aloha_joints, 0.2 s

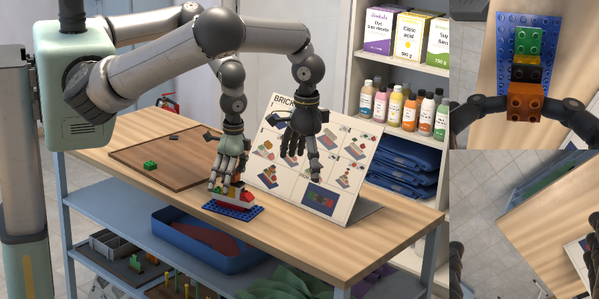R joints 132 40 -134 98 -71 29 51, 550 -303 1142, 0 0 -100, 0 100 0, 126, tips 0 -75 145, 23 74 147, 0 74 147, -23 74 147. L joints 98 13 -113 101 -67 3 39, 476 22 960, 1 -1 -100, 75 66 0, 26, tips 0 23 128, 23 -86 142, 0 -21 130, -23 -78 145. Torso joints 822. Base. Camera -65 -1720 1835, 26 88 -39, 96 -28 1
[1.713, 0.224, -1.965, 1.761, -1.178, 0.060, 0.675, 0.20, 0.000, 0.023, 0.128, 0.023, -0.086, 0.142, 0.000, -0.021, 0.130, -0.023, -0.078, 0.145, 2.308, 0.691, -2.343, 1.716, -1.241, 0.502, 0.892, 1.00, 0.000, -0.075, 0.145, 0.023, 0.074, 0.147, 0.000, 0.074, 0.147, -0.023, 0.074, 0.147, 0.822, 0.000, 0.000, 0.000]

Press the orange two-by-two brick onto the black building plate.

[1.706, 0.224, -1.968, 1.756, -1.172, 0.053, 0.672, 0.09, 0.000, 0.013, 0.124, 0.023, -0.086, 0.142, 0.000, -0.005, 0.122, -0.023, -0.079, 0.145, 2.308, 0.691, -2.343, 1.716, -1.240, 0.502, 0.892, 1.00, 0.000, -0.075, 0.145, 0.023, 0.074, 0.147, 0.000, 0.074, 0.147, -0.023, 0.074, 0.147, 0.822, 0.000, 0.000, 0.000]
